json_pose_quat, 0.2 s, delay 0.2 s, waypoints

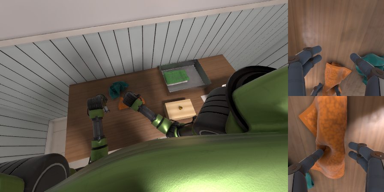R 438 -14 44, 0 0 -100, -100 0 0, 57, tips 0 -38 145, 12 36 147, -12 36 147. L 451 181 91, 0 0 -100, 100 2 0, 65, tips 0 41 146, 12 -40 147, -12 -40 147. Base. Camera 91 -18 875, 41 -13 -90, -31 -95 0
{"right": {"position": [0.438, -0.014, 0.044], "rotation": [0.001, -0.707, 0.707, -0.001], "gripper": 0.057, "thumb": [0.000, -0.038, 0.145], "index": [0.012, 0.036, 0.147], "middle": [-0.012, 0.036, 0.147]}, "left": {"position": [0.451, 0.181, 0.091], "rotation": [0.000, 0.700, 0.714, 0.000], "gripper": 0.065, "thumb": [0.000, 0.041, 0.146], "index": [0.012, -0.040, 0.147], "middle": [-0.012, -0.040, 0.147]}, "base": [0.000, 0.000, 0.000]}

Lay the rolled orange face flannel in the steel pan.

{"right": {"position": [0.439, -0.017, 0.072], "rotation": [-0.004, -0.707, 0.707, 0.006], "gripper": 0.063, "thumb": [0.000, -0.041, 0.145], "index": [0.012, 0.039, 0.147], "middle": [-0.012, 0.039, 0.147]}, "left": {"position": [0.448, 0.171, 0.089], "gripper": 0.067, "thumb": [0.000, 0.042, 0.146], "index": [0.012, -0.041, 0.147], "middle": [-0.012, -0.041, 0.147]}, "base": [-0.001, 0.000, 0.000]}
